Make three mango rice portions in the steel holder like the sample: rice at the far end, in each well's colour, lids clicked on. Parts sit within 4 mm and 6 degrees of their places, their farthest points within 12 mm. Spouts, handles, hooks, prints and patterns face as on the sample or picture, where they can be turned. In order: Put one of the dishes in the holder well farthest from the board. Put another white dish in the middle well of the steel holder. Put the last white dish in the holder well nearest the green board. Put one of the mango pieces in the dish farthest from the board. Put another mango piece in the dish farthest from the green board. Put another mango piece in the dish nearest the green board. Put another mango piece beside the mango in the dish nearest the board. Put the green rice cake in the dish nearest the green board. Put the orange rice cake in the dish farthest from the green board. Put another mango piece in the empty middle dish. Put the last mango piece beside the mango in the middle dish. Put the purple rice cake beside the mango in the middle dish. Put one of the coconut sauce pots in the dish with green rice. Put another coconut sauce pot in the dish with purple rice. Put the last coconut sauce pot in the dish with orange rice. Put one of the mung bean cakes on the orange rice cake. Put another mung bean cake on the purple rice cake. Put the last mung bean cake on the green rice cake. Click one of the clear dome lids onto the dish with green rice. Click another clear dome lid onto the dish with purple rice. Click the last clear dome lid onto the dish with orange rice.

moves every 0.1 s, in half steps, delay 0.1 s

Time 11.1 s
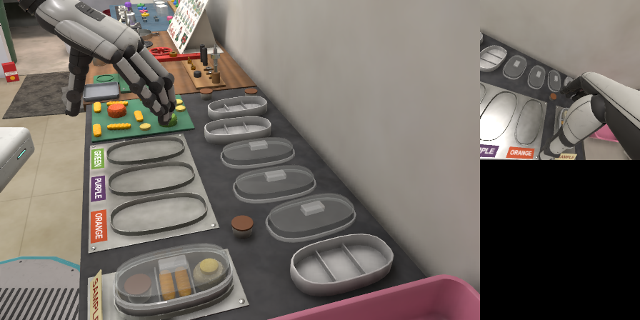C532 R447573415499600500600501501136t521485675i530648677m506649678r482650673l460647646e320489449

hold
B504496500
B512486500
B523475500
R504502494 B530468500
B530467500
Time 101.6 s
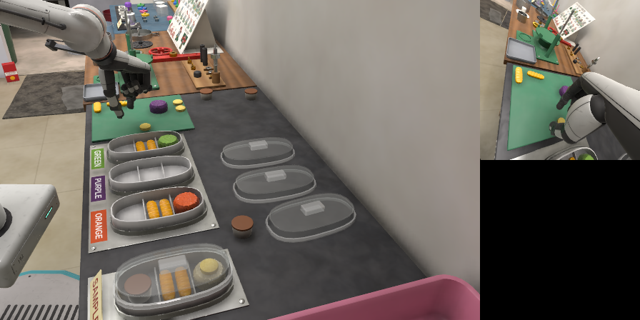C532 R420619512500600502534498594019t521538676i523595678m508562605r486557594l470556585e336523420

R550500397496530500500
R548500397496530500500
R548500397495530498500
R547500396497530497500
R547500396497530499500
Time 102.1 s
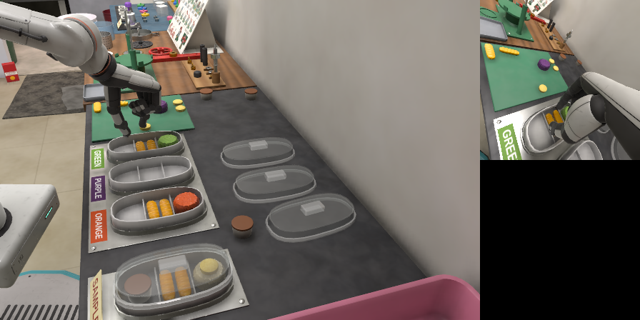C532 R434619481500600502561499579019t521538676i523595678m508562605r486557594l470556585e323526421

R548500397496528500500
R552500396496528500500
R550500397496530500500
R547500396496530500500
R547500396496530500500
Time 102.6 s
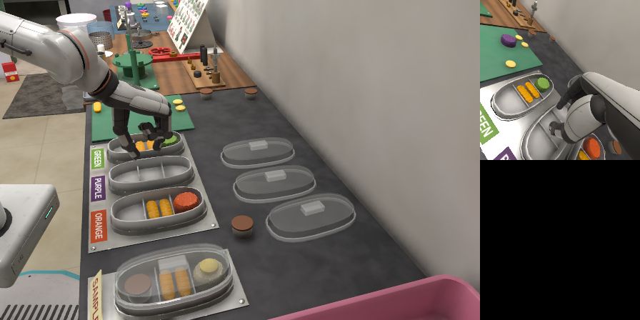C532 R446619456500600502579499561019t521538676i523595678m508562605r486557594l470556585e324525427

R550500397496530500500
R548498397496530500500
R549500395497530499500
R544500408497526499500
R536500426496522500500
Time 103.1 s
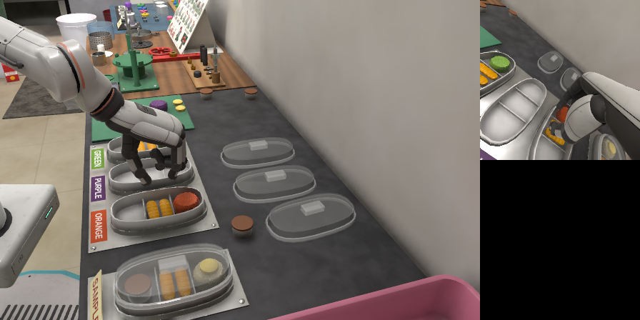C532 R459619428500600502593500537019t521538676i523595678m508562605r486557594l470556585e333523431

R523500451495514498500
R509500479
hold
hold
R500498500500500500500
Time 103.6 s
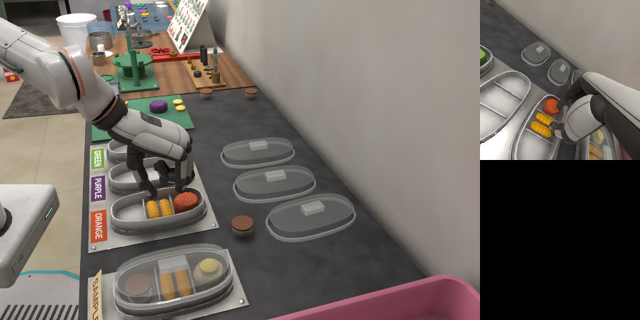C532 R463619420500600500596500530019t521538676i523595678m508562605r486557594l470556585e337523430

hold
Rt506503501i499505501m500500502
Rt540521496i500533500m499500520r499499507l501499501
Rt566547479i502568489m496542565r497513549l499501523
Rt565571455i513593466m496616562r491572576l490531557
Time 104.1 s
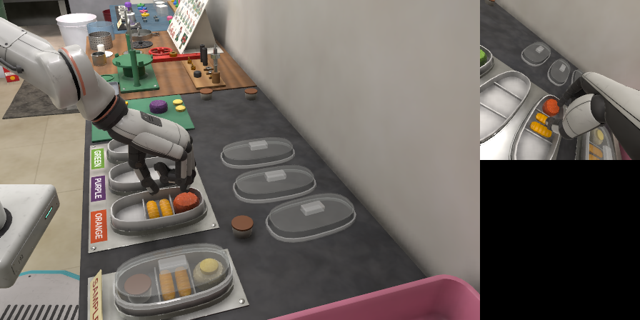C532 R463619420500600500596500530018t547549676i523615679m508560619r486556599l470555586e337523430

Rt528581440i510572463m498644520r490635543l474591552
Rt494566447i512534476m501607479r493625500l473608516
Rt480538471i505509491r498570474l480579484
Rt486511494i502497504m501508493r500518487l496524487
Rt496491509i491468525m500469519r500491507l499505496
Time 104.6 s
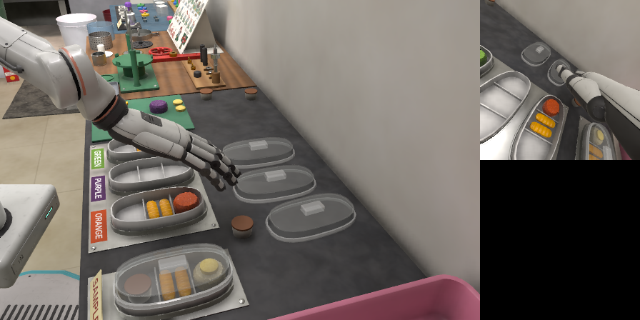C532 R463619420500600500595500530037t584646605i537699643m506710653r476695648l442664631e337523430

Rt494470517i487422539m499401521r503437524l502478512
Rt480452517i489389529m502363474r508378496l515421510
Rt462439504i497404508m503392435r509380443l525395470
Rt458446491i501445495m504453437r507430424l521421443
Rt473467490i501482496l514471451
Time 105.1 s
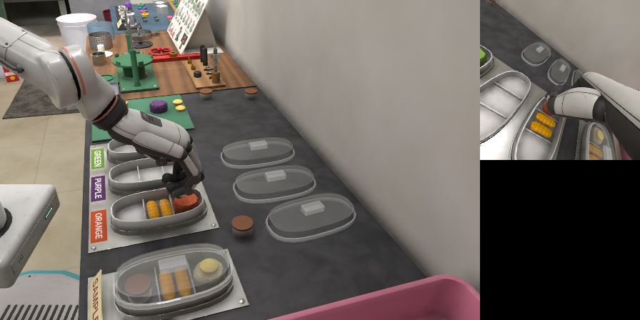C532 R463619420500600500596500530000t553589623i524578680m508564623r484562625l460564624e337523430

Rt485485494i500497499m500499491
Rt488493495i499503500m500500496r500500497l501500493
R497504499501500493500t494497497i500498499l500501494
R495512498507500480500t498498498
R490518498509500470500
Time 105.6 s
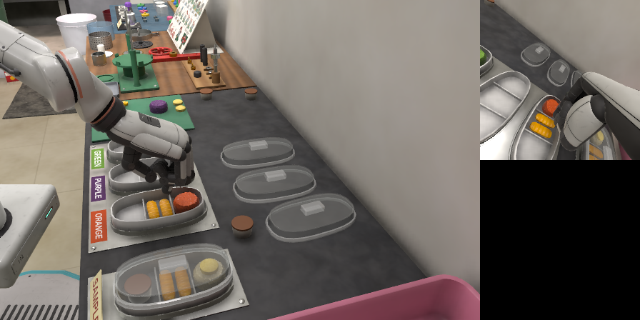C532 R463620420504600501595496530000t531563616i525568676m509562605r486557594l468555586e337523431

R490520498509500470500t499500498
R492520497510500472500
R494522496509500475500
R496524495507500480500
R499524498503502488500
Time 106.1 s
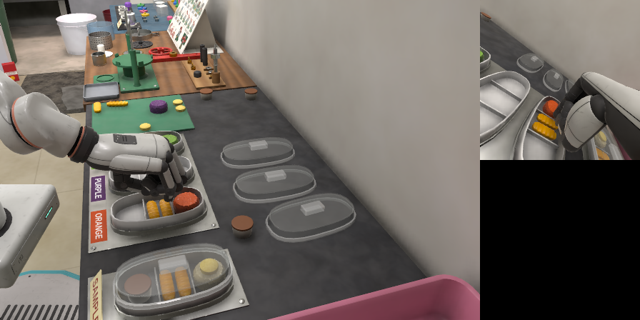C532 R462626420531595510590467528000t530562614i524568677m509562605r486557594l469555585e332524434

R502520499
R503510501500500500500
hold
R503500501
R503500501i499503501
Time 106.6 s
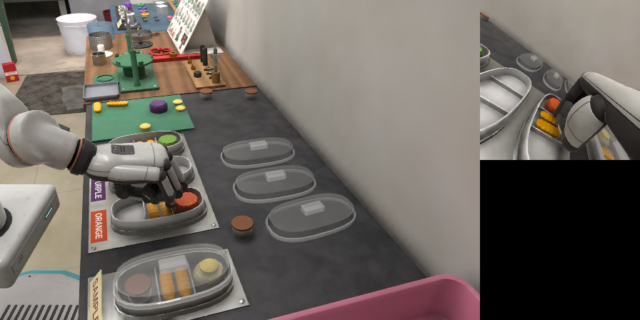C532 R463629420533594510590466528000t530562614i524568677m509562605r486557594l469555585e334523434

hold
R500498500
R500492500i500502501
R497484499
R498472501
